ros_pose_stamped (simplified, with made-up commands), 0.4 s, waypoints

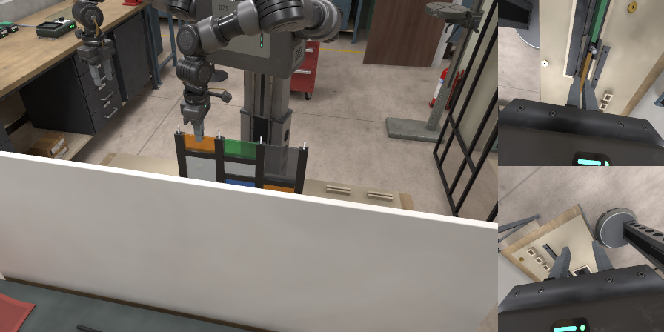R 409 -381 1185, 1 0 -100, -100 1 -1, 41. L 469 33 1113, 0 0 -100, 97 25 0, 5. Base. Camera 1230 564 1722, -71 -34 -62, -44 90 1
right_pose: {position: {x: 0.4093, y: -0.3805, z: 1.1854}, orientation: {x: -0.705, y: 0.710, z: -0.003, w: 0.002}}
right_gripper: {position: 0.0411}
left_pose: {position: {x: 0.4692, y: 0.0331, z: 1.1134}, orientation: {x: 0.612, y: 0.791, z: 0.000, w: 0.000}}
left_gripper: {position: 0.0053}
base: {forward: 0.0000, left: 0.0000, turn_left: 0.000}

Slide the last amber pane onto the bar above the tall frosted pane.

right_pose: {position: {x: 0.4095, y: -0.3802, z: 1.1854}, orientation: {x: -0.705, y: 0.710, z: -0.002, w: 0.002}}
left_pose: {position: {x: 0.4695, y: 0.0329, z: 1.1126}, orientation: {x: 0.612, y: 0.791, z: -0.001, w: 0.000}}
left_gripper: {position: 0.0278}
